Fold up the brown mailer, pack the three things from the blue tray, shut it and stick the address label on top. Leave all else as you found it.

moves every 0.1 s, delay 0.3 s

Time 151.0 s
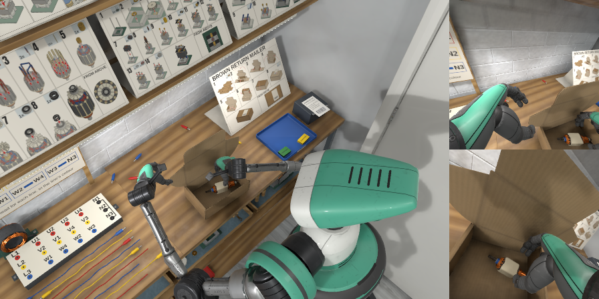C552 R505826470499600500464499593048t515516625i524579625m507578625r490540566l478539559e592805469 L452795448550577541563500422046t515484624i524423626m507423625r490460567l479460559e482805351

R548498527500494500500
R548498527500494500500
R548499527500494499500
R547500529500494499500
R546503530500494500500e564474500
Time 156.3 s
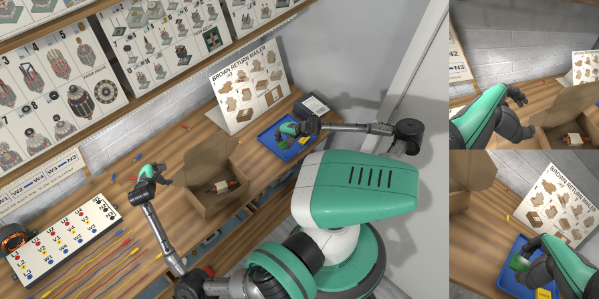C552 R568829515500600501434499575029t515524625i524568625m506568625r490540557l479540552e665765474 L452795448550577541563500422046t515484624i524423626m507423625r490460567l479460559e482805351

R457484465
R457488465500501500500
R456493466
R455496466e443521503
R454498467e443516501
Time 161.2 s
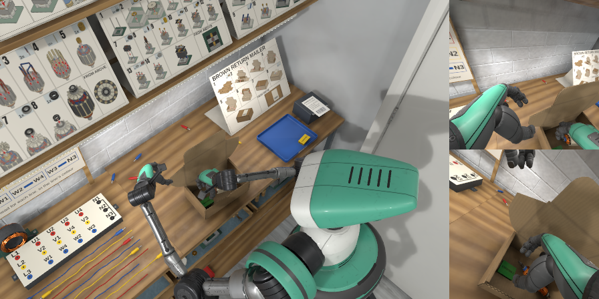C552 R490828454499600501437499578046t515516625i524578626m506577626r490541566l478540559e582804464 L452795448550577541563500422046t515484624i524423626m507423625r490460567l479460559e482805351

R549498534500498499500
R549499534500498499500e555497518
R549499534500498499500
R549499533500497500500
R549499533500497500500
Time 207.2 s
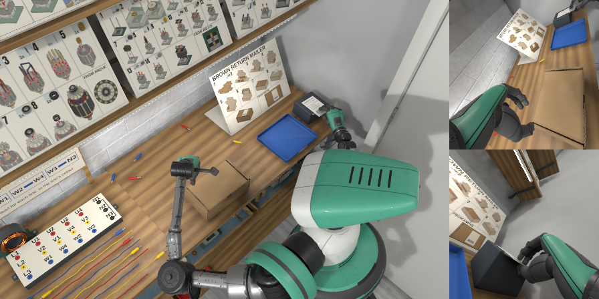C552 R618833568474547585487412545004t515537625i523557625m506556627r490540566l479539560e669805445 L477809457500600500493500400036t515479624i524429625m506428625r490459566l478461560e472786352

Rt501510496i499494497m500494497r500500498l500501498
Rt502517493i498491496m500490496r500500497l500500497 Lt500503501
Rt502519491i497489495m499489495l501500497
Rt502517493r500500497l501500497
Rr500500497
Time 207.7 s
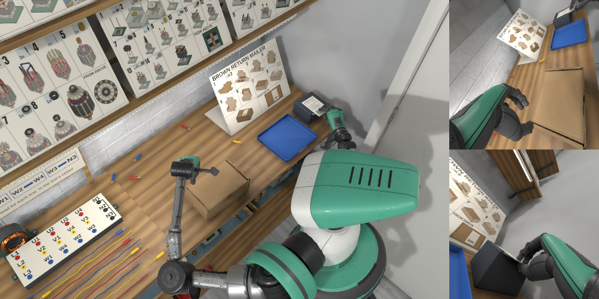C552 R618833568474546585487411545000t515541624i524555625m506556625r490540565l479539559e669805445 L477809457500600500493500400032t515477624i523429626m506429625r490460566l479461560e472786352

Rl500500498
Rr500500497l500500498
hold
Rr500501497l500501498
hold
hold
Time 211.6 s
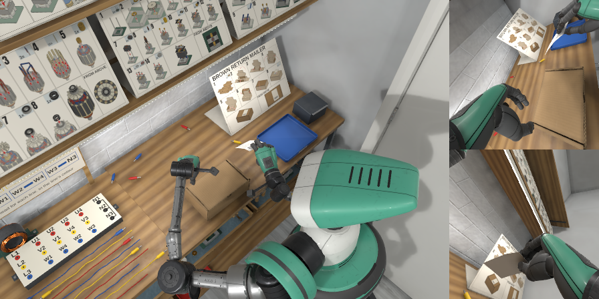C552 R533805488480544588472412538000t515543623i524553625m506553624r490543556l478542550e631831428 L477809457500600500493500400033t515478625i523429626m506429625r490460566l479461560e472786353

R457507463e457496508
R458506463e458496492
R471504473499499500500
R487500487
hold
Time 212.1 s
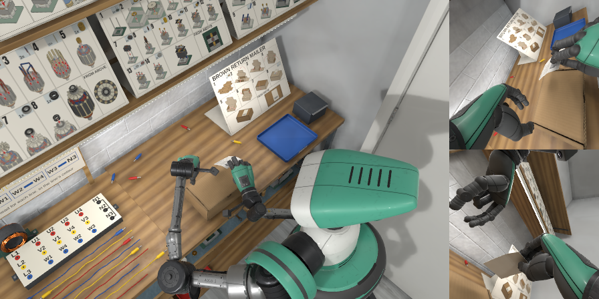C552 R511808469480543588472411537000t515543623i524553625m506553624r490543556l478542550e610831432 L477809457500600500493500400033t515478625i523429626m506429625r490460566l479461560e472786353

hold
hold
hold
R500511499500493500500
R501521497501488500500t500515493m499491494 L503501501
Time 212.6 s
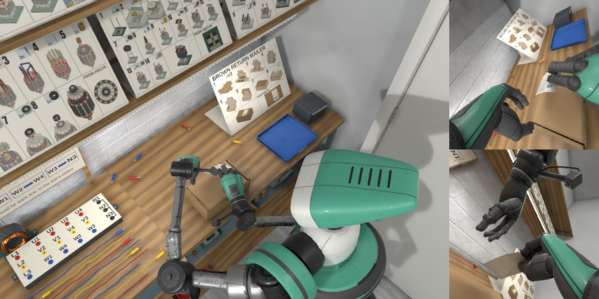C552 R504809462479544588472412537000t515543623i524553625m506553624r490543556l478542550e602830429 L477809457500600500493500400033t515478625i523429626m506429625r490460566l479461560e472786353

R506525493501490500500 L517510510500499500500
R509522490500496500500 L532520519
R510522488 L541527522500499500500e510511519
R508523490 L540530520500499501500e511512518
R505524494 L534535515e511515513
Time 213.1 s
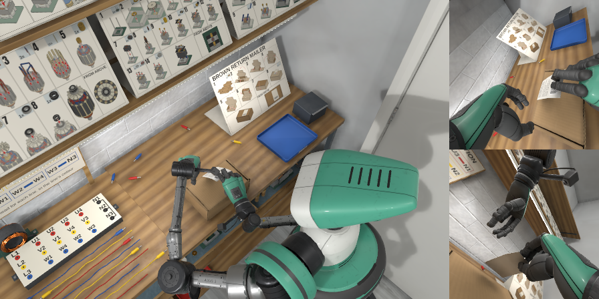C552 R504815461470543585468411533000t515543623i524553625m505553624r490543556l478542550e609831432 L479811458500600500494500400033t515478625i523429626m506429625r490460566l479461560e472787354

R502522497 L526540510e511518507
R501514499 L514534505e508514501
R500505500 L505522502
Rt501517493i498495498m500491496 L501513499
hold
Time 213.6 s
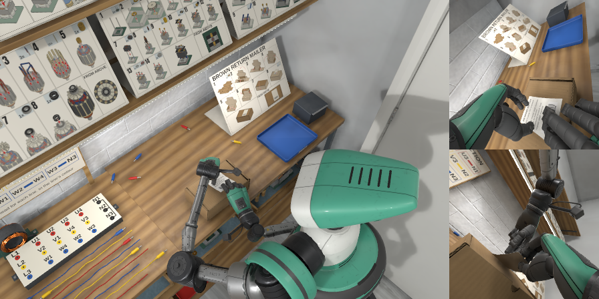C552 R508827457469543585467412533000t515542623i524553625m505552623r490543556l478542550e613832430 L497827467500600500495500400033t515477625i523429626m506429625r490459566l479461560e478794361

hold
Lt501498500i501500499
R500496499
Rt501510496i500498499m500495497
Rt500501500i501500500m500500499
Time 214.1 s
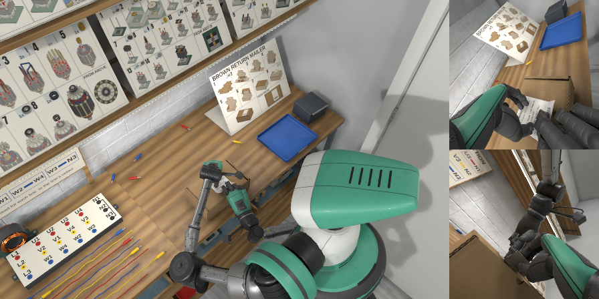C552 R508829457469544585467412534000t514540624i522551624m505553625r490543556l478542550e613832430 L498831468500600500495500400035t514479624i523429626m506429625r490459566l479461560e479796362

Rt500499500i500501500m500501500 Lt501497500
Rt500500499i500502500m500502500
Rt499501498i499503500m500503500 Lt502496500i500499501m501499501
Rt499501498i500504500m500504500 Li499499501
Rt499501498i500504500m500504500
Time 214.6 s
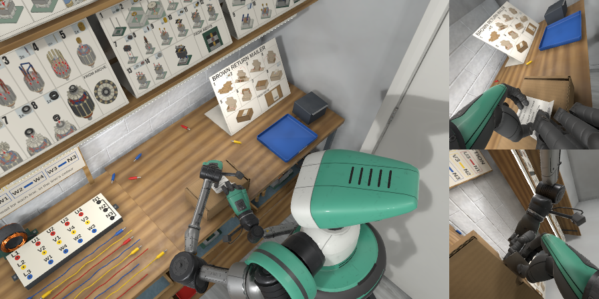C552 R508829457469543585467412533001t515536625i523551624m505553624r490543556l478542550e613832430 L499831468500600500495500400035t514479625i524429625m506429625r490459566l479461560e479796362

Lt502496499m500498501
Rt500503499
Rt500504499
R501499499t500505499 Lt500499500i500498501
R502499497 Lt499502501
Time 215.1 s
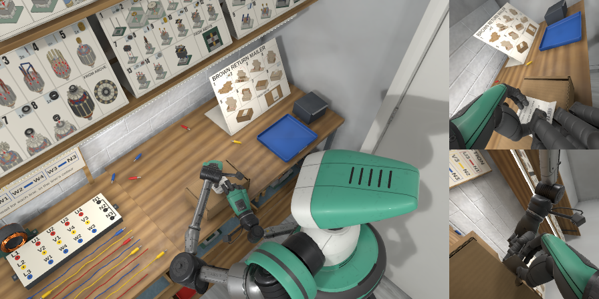C552 R508828457469543585468411533010t514532624i523556624m505558624r490543556l478542550e613832430 L499831468500600501495501400033t515478625i524429625m507430625r490459566l479461560e479796361

R504499496t499505499 Lm500497502
R505498495t499506499
R505498494t499507498 L498507498498499500500t499503500i500497501m501496502
R505497493t498508498 Lt498504500
R505497492t497509497 Li501496501
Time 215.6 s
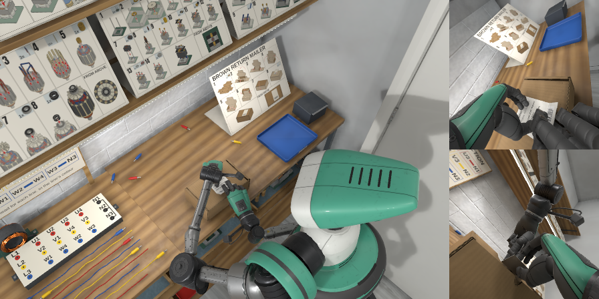C552 R509828456469543585467412533011t515532624i523557624m505559624r490543556l478542550e614832430 L499831468500600502495502400030t516475624i523430625m506430625r490459566l479461560e479796361

R505496492t497509497 Li501495500
R506496492t497509497 Lm500495502
R509495489t497510497 Lm499494502
R509496489 Lt499498500
R506496492t496509497
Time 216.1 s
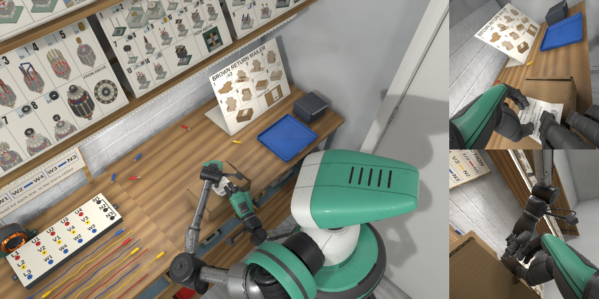C552 R511828454469543585467412533010t515532624i523557624m505559624r490543556l478542550e616832429 L499831468500600502495502400034t515479624i524430625m507430625r490459566l479461560e479796361

Rt498504498r500500501l500500501 Lt499497500m500494502
Rt501495502i500502501m500501501r500500503l500498503 Lt500499500
Rt502493502i501503501m501502501r500499503l501497504 Lm500494502
Rt502494502i501503501r500498507l500499504 Li500499501
Rt502495501l501500503 Li500500501
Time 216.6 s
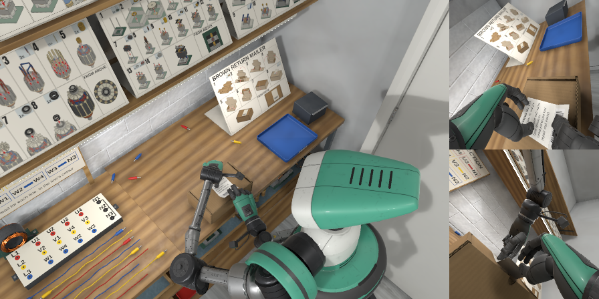C552 R514826450469543585468411533001t512541622i523557624m505559624r490543556l478542551e618832428 L499831467500600502495502400035t515478624i524427625m506429625r490459566l479461560e479796361

Rt503495501l501500502 L498508500t501499500
Rt503496501r500500502l501500502 L498510500i499501500
R500501501t503496501 L498511500
R501501500t503497501l500500502
R502500499 Lt501499500
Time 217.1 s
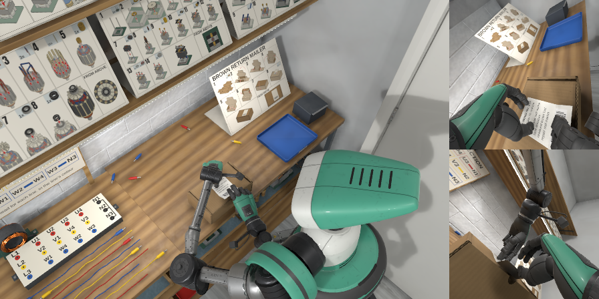C552 R514826450469543585467412533011t513534624i524560625m506560625r490541564l479540556e618833428 L499831468500600502495502400035t515478624i524427626m506428626r490459566l479461560e479796361

R502499498t501500500 Lm500495501
R502499498t499502500r500500501 Li500501500
Ri500501500l500500501
Lm501496501
Lt501498500
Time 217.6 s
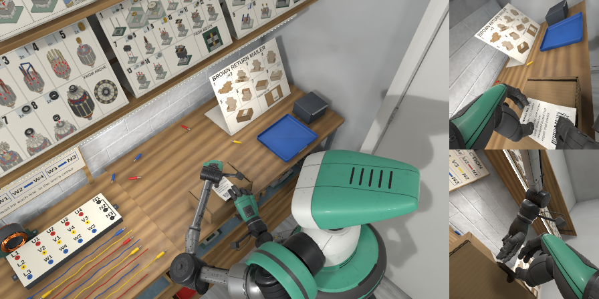C552 R515826449469543585467412533014t516530625i524560625m506560625r490541565l479540558e619833427 L499831468500600502495502400035t515478624i524428625m506428625r490459566l479461560e479796361

Lm501497502
Li499501500
R499501501
Lt501497499m500498501
R499502502
hold
Lt501497500
Lt500499500m500499501
Lt500496500i500502500m500502500r500500499l500500499
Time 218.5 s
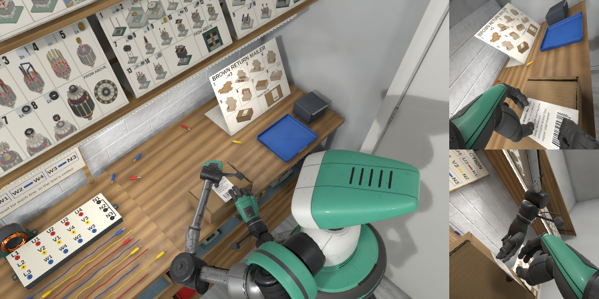C552 R515826449469543585467412533013t515532625i524561625m506560625r490541566l478539559e619833427 L499831468500600502495502400034t515478624i523429625m506428625r490460566l479461560e479796361

R501499503 Lt500492499i500504499m500504499r500500497l500500497
R516491514 Lt500491498i500505499m500505499l501500497
R531484526498498499500 L498508498r500500497
R539483539494496499500e548488530 L500499497498499500500t500494499i500503500m500501500r500500497l501499498
R538486545490493499500e551481535 L503489493498498500500t499507502i500498501m500496501r500500502l500500502
R535488549487491498500e553472539 L509485487499498500500r500500502l500500502
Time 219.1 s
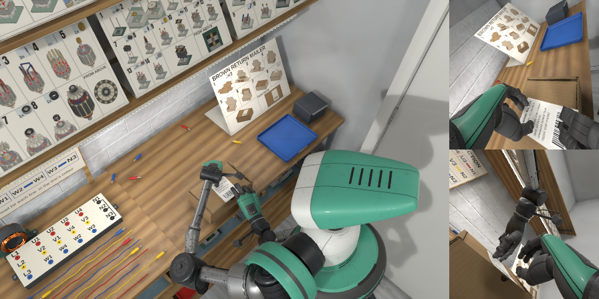C552 R519824452469543585467412533013t515532625i524561625m506560625r490541566l478539559e621832428 L499831468500600502495502400027t516473623i524430625m506432624r490460563l479461557e479796361

R534489549486490498500e554463540 L515487482r500501503
R533490549486490498500e553451543 L519493479t500503500r500500502l500500502
R533492549486490498500e552437544 L519497479
R530492547486490498500 L516504484
R529493543487491498500e540419532 L511511488
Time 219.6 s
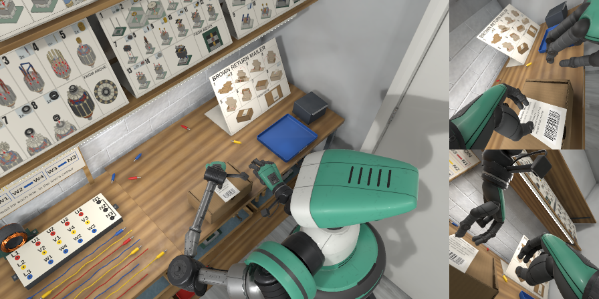C552 R537818475460560569459421545013t515532625i524561625m506561625r490541566l478539559e647821447 L503827462500600501498501400033t515477625i524429625m506429625r490460565l479461558e478796359

R521494531491494498500e526435520 L507513493
R510496515495497499500e511466509 L503511496
L500508499
R500500501 L499508499
L500507500
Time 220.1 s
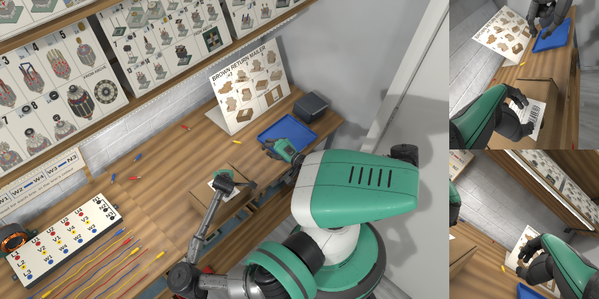C552 R549815494453574548449433553013t515532625i524561625m506561625r490541566l478539559e668786465 L509830456500600500498500400034t515478624i524429625m506429625r490460566l479461560e478798354

hold
hold
Lt501499501
L499507500500499500500
hold
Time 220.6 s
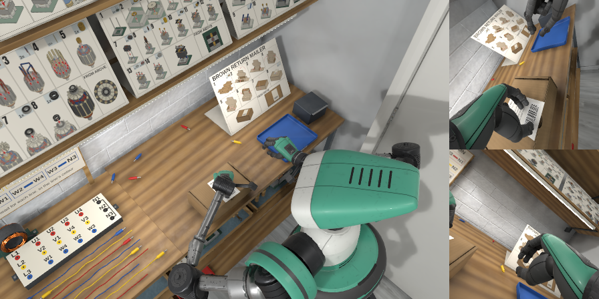C552 R549815494453574548449433554013t515532625i524561625m506561625r490541566l478539559e669784465 L510831456500600500498500400034t514478624i524429625m506429625r490460566l479461560e478798354

hold
hold
hold
hold
R500499501 Lt501498500m500499501
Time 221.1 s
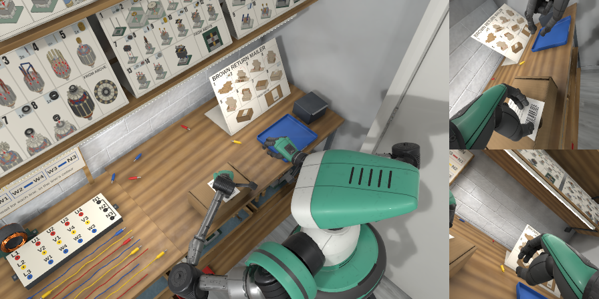C552 R549815494453574548449433554013t515532625i524561625m506561625r490541566l478539559e669784465 L510831456500600500498500400034t515478625i524429625m506429625r490460566l479461560e478799354

hold
hold
hold
Rt500495500i500506500m500506500 L496486496t502504499i500493500m500493501
Rt500489500i500511500m500512500 L490467491t502511500i500486500m500486501
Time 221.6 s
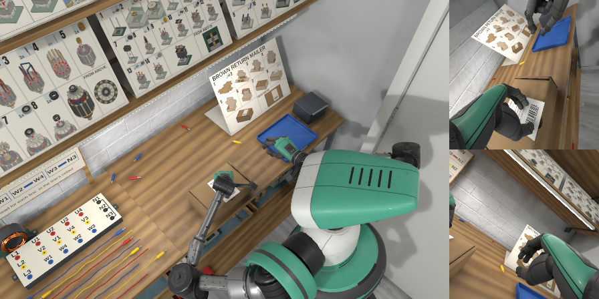C552 R549815494453574548449433554013t515532625i524561625m506561625r490541566l478539559e669783465 L510831456500600500498500400034t515478625i524429625m506429625r490460566l479461560e478799354

Rt500484500i500516501m500516500 L478459483t500517500i500483500m500483500
Rt500482500i500518501m500518500 L468468473t499518500i500484500m500483499
Rt500481500i500518500m500518500 L460477466t499518500i500484500m500484500
Rt500481500i500518500m500518500 L458480465500501500500t499518499i500485500m500484500e489479457
Rt500481500i500517500m500518500 L458482465t500514498i500488499m500487500
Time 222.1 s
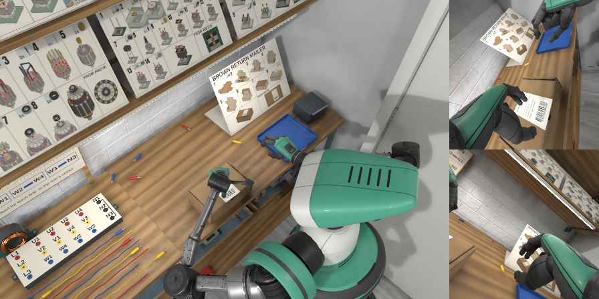C552 R549815495453574548449433554038t515520625i524574626m506574625r490541566l478539559e669783465 L504820451500600500499500400061t516490625i524414626m506414626r490460566l479461560e475795351

Rt500482498i500517499m500518500 L458482466
Ri500511498 L458482466i500497499
L461483468
L474489479
Ri500501500
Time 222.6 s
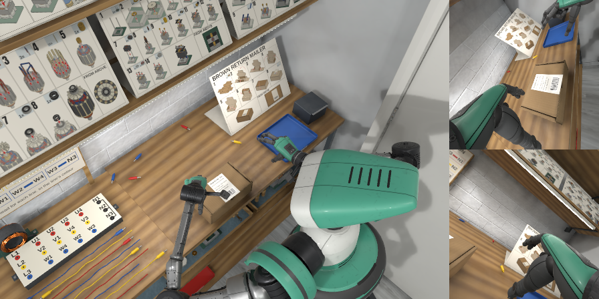C552 R549815495453574548449433554095t515492624i524602625m506602626r490541566l478539559e669783465 L483810434500600501498501400096t515512623i524395625m506394626r490460566l479461560e471785330

L499500499
hold
hold
hold
R500500499
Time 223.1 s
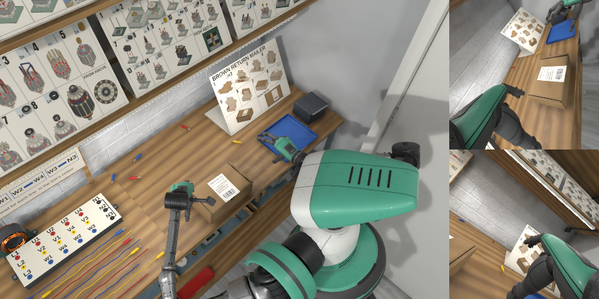C552 R549815495453574548449433554096t515488623i524606624m506606626r490541566l478540559e669783465 L474807426500600500498500400096t515512623i524396625m506394625r490460566l479461560e471780321

R501499499
R501499499
hold
hold
hold
hold
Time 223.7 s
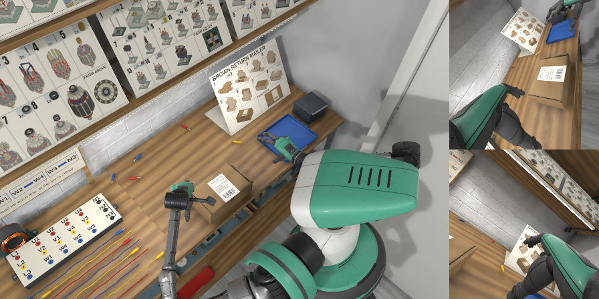C552 R549815494453574548449433554096t515488623i524606624m506606626r490541566l478539559e669783465 L474807426500600500498500400096t515512623i524396625m506394625r490460566l479461560e471780321

hold
hold
hold
hold
hold
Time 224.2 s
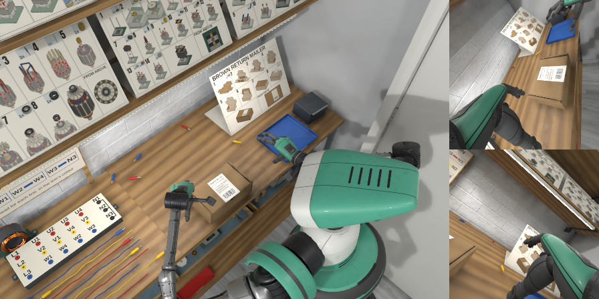C552 R549815494453574548449433554096t515488623i524606624m506606626r490541566l478539559e669783465 L474807426500600500498500400096t515512623i524396625m506394625r490460566l479461560e471780321

hold
hold
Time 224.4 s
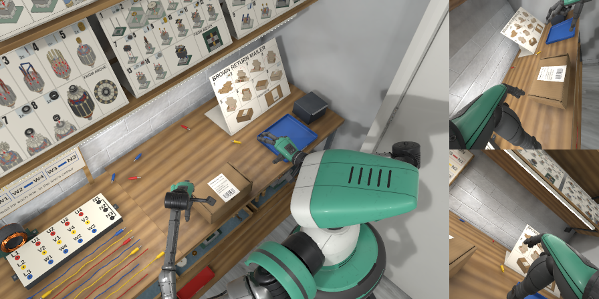C552 R549815494453574548449433554096t515488623i524606624m506606626r490541566l478539559e669783465 L474807426500600500498500400096t515512623i524396625m506394625r490460566l479461560e471780321

hold
hold
hold
hold
hold
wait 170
done
